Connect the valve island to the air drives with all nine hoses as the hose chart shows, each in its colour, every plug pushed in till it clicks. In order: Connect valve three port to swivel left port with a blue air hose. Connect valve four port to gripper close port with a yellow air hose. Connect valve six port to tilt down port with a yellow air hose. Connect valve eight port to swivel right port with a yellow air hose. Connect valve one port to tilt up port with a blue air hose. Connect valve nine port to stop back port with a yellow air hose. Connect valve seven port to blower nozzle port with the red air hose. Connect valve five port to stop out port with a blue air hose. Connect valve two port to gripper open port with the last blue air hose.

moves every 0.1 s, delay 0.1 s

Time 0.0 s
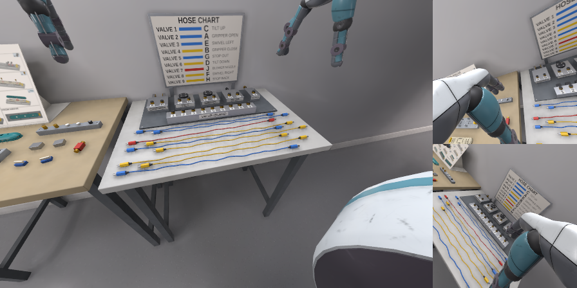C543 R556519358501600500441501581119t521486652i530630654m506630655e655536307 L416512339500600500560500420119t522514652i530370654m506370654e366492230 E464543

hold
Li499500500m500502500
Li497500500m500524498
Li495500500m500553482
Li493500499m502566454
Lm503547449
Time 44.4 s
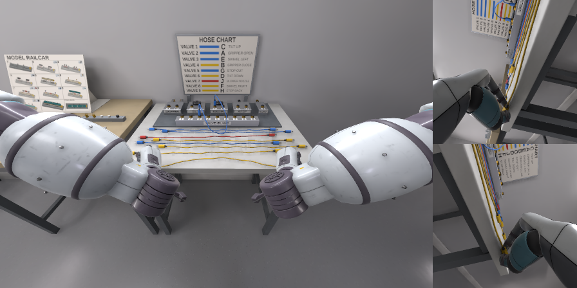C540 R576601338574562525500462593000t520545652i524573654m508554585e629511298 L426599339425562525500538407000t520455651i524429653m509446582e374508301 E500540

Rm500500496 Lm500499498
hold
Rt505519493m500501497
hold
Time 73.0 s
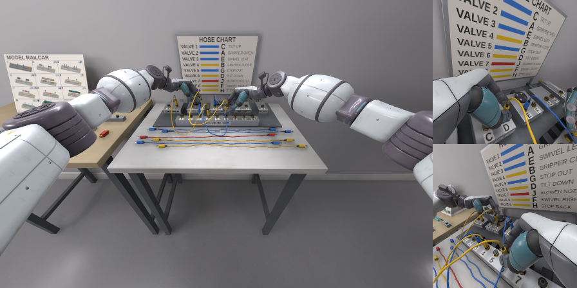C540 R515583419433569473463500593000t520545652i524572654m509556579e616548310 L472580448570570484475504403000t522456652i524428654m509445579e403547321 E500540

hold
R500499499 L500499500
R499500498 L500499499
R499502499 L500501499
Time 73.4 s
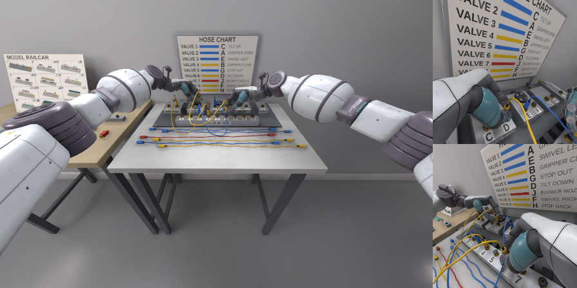C540 R515583418433569473463500593000t519545652i524572654m509556579e616548310 L472580448570570484475504403000t522456652i524428654m509445579e403547321 E500540

R499503500 L500503500
R500504500 L500504500
R500505500 L500505500
R500505500 L500505500
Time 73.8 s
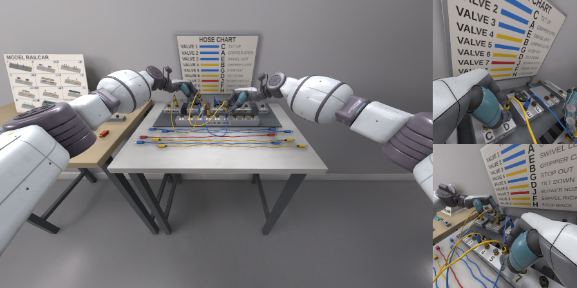C540 R515585418433569473463500593000t519545652i524572654m509556579e616549310 L472581448570570485475504403000t522456652i524428654m509445579e403548321 E500540

R500505500 L500505500
hold
hold
hold
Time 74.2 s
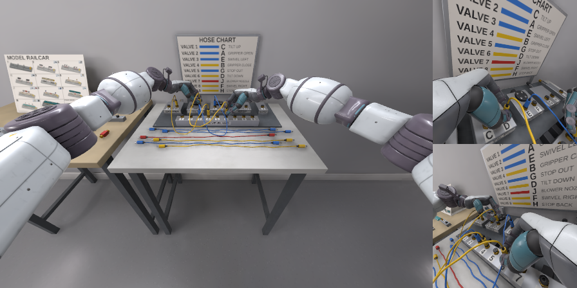C540 R515585418433569473463499593000t520546652i524572654m509556579e616549310 L472582448570570485475504403000t522456652i524428654m509445579e403549321 E500540

R500505502498500499500t505526490i505474489 L501504500503500502500t506473489i505526488
R500506502496500498500t505528489i505472488 L501505499505500504500t506471488i505528487
R499507502496500498500 L500507499
R499508502i505472488 L500509500
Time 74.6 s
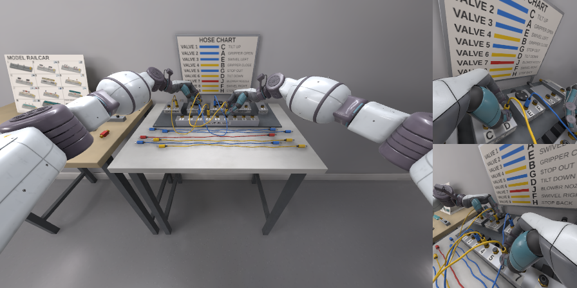C539 R515586419433569471463503593000t520545652i525571654m509556579e615549311 L472582448568572488475508404000t523456652i525429654m509445579e401549321 E500540

R500510502 L500511501
R500512503 L500511501
R499513503 L499513501
R499514502 L500515502
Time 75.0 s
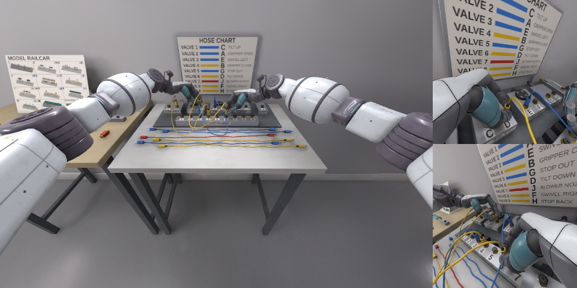C539 R515587420433569471463503593000t520545652i526571654m509556579e614549312 L472583449568572488475508404000t523455652i526429654m509445579e400550321 E500540

R499515502 L500517502
R499515503 L500517502
R500512503t505529488i504472487 L500517502t502471488i504529487
hold
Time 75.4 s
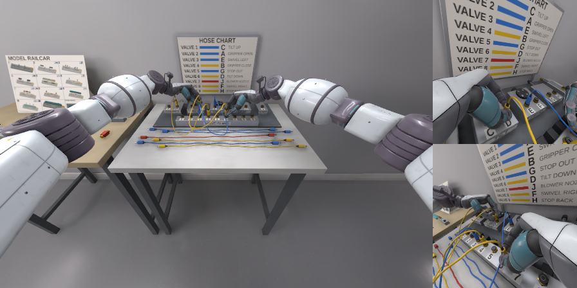C539 R515588420433569471463504593000t521545652i526571654m509556579e614550312 L472584449568572489475509404000t524455652i526428654m509445579e401551321 E500540

hold
hold
R500508502e501497500 L500509502
R500504502 L500504502t502478492i504522491e498495500
R500503502t504521492i504480492m500500502 L500504501t501492498i501508498
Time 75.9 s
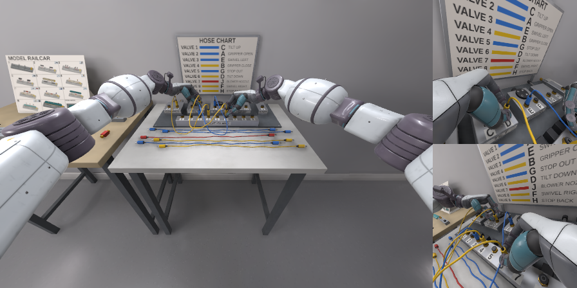C539 R514587419434569470462504593000t520545652i524571654m509556579e614549312 L472584449568572488475508404000t522455652i525428654m509445579e401550321 E500540

Rt503505498i501496498m500500506 L500504501t501500500i499500500
Rt502494501i499507501m500497510 Li499499500
Rt501493501i497508501m500499511 Lt500500499
Rt501493501i498508501m500498505 Lt500500499i500499499
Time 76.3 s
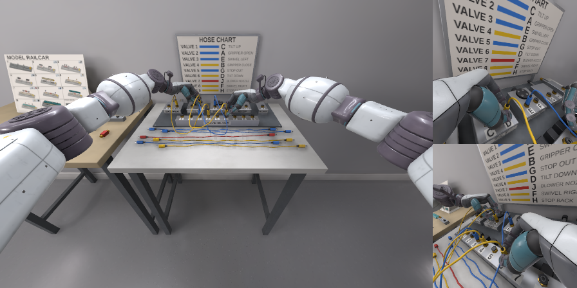C540 R515587419434569470463504593002t521542652i524574654m509553587e614548312 L472584448568572488475508404001t523457653i524426655m509445579e400549320 E500540

Ri499503501m500500503 Lt499502499i499497499
R500500500t500499500m500501502 Lt499503500i499496500
Ri500499500 L500499500i499498500
R503497501 L498497500i500499500m500500501
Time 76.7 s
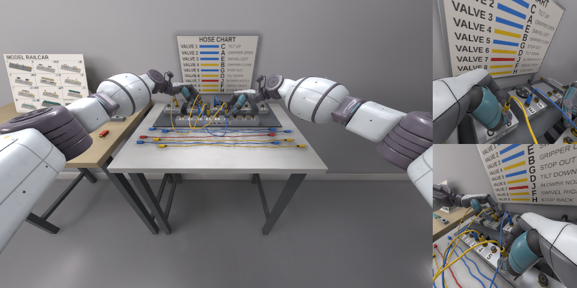C540 R515588419434569470463504593010t522537653i523580655m509554592e614548311 L472585448568573488475508404005t523460652i524423654m509445579e400549320 E500540

R506492503 L495493501t499502501m500503505
R511484505 L491485501i500498501m500501509
R515477506 L488477500m500499506
R518470508e501485500 L485469497m500500504
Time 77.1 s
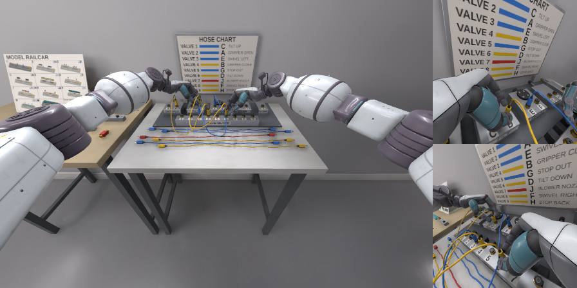C540 R517584420434569470463504593009t521537653i523579655m509554593e614547311 L470581448568573488475508404007t522462653i524422654m509447584e400548320 E500540

R519465508e501481500 L484464495t500501500m500500503
R519463504500500498500e503479499 L483462492501500501500m500500503
R521467500501501496500e508478496 L484466488501500504500m500500503
R523476492502502492500 L487475480501499508500m500500503
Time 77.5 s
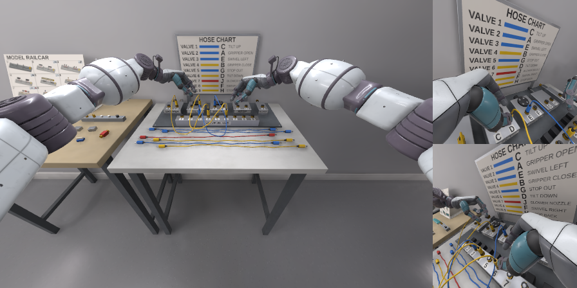C540 R525570423434569470463504593009t521537653i523579655m509554593e615540311 L463567446567573488475508404008t522463653i524421655m509446589e394541318 E500540

R527486483503503487500 L490485472501497512500m500500503e464472480
R528494476504504484500 L491494466501496515500e462469475
R529497473505504483500 L491498463501496516500e466470475
R529500472505504482500 L492502462501496517500e472470477
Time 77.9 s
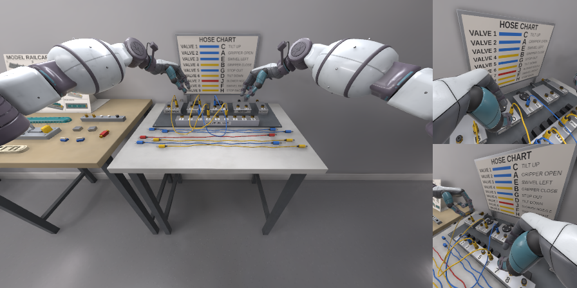C540 R537564417446581477468506595009t521537653i523579655m509554593e625529304 L457560435554584493478506403009t522463653i524421655m509446593e379529309 E500540

R529500473504503481500 L493503463501496518500e478468477
R529501473504503481500 L493503463501496518500e482469479
R529500474504504482500 L492502463501496518500
R529501473504504482500 L492503462500496519500
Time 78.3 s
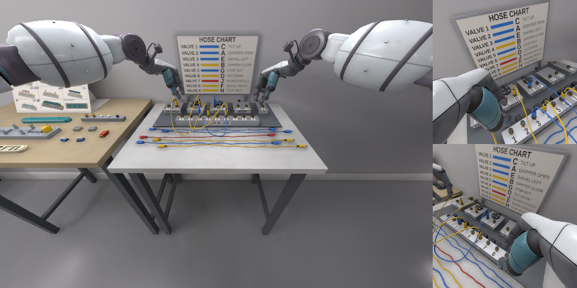C540 R551564405469594486476507597009t521537653i523579655m509554593e637519293 L453562419532595498484503401009t522463653i524421655m509446593e368516299 E500540

R529501473504504481500 L493504463500497519500
R529501474504504481500 L493504464501496518500e495479488
R528502474504504481500 L493504463501496518500e498478490
R528504473504504481500 L494505463500496519500
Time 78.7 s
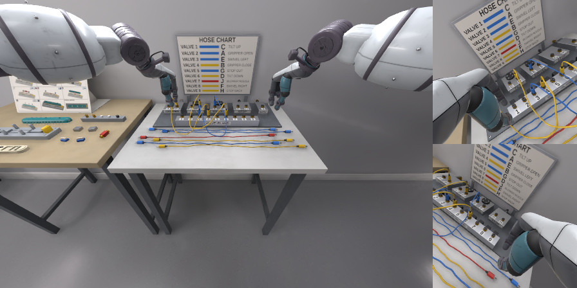C540 R565565394494600494484505599009t521537653i523579655m509554593e644513282 L448564403506600502490502401009t522463653i524421655m509446593e363507292 E500540

R527507474504504481500 L494509464500496519500
R526518476503504482500e508497487 L494519467500496519500
R524528478503504482500 L494527469500495519500e510491506
R523536480504504481500 L495534471500495519500e513495511
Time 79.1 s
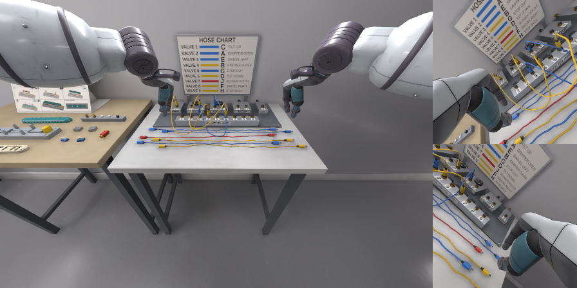C540 R577568383520598500491502600009t521537653i523579655m509554593e649511275 L444568388479598504496503400009t522463653i524421655m509446593e363501290 E500540

R522540480504504481500 L496537472500496519500e512512517
R521541481503504482500 L496538473500496518500e513516519
R518538483503504483500 L496535476500496516500
R514529487503503487500 L497527482500496513500
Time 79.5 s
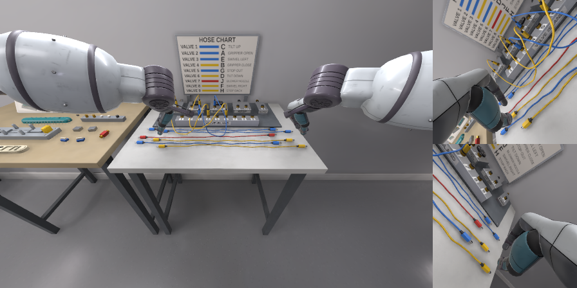C540 R589586373548588504498496600009t521537653i523579655m509554593e652516273 L440584373452587503502505400009t522463653i524421655m509446593e369504296 E500540

R509519491501502492500 L498518488500497509500
R504509495500501496500 L500509494499499505500
R501504498
hold
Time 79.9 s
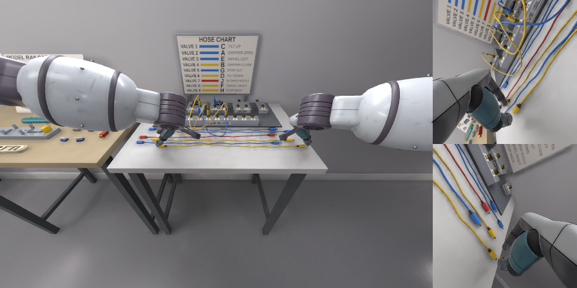C540 R593592369557582505500494600009t521537653i523579655m509554593e651518274 L439590369443582502505506400009t522463653i524421655m509446593e372506299 E500540

hold
R500507499500501500500 L500507501500499500500
R500514497500502500500 L500514501500498500500
R500515495 L500515498
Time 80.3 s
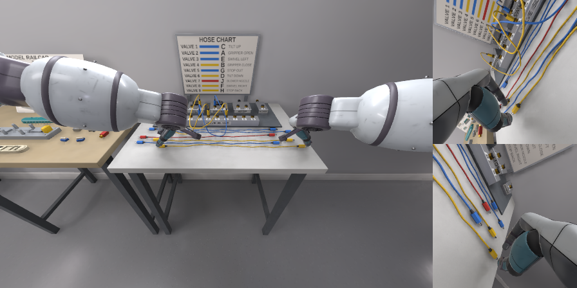C540 R593593369557582505500494600009t521537653i523579655m509554593e651519274 L439591369442582501505505400009t522463653i524421655m509446593e372506300 E500540

R500511492e501501499 L500511493e500503501
R500507489 L500507489e498500499
R500504489 L501504488e498500499
R500505492 L501504492
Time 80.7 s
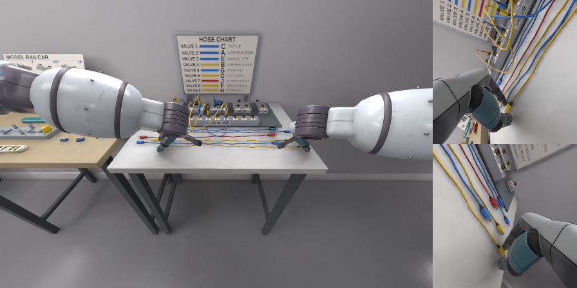C540 R593599365557582504501494600009t521537653i523579655m509554593e652520273 L439597366442582501506505400009t522463653i524421655m509446593e373509301 E500540

R500504497 L501504497
L500503500
hold
Rt502498501
